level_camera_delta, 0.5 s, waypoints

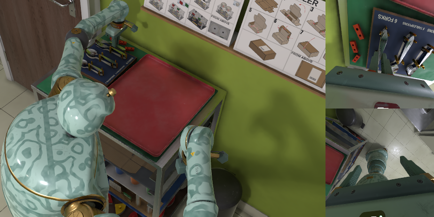R 151 1074 646, 0 100 0, 26 0 -97, 110. L -141 1274 1510, -10 99 6, -53 0 -85, 10. Base. Camera 2225, 5 75 66, 100 -7 0

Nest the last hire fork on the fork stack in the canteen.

R500500500 L501525499500500500496
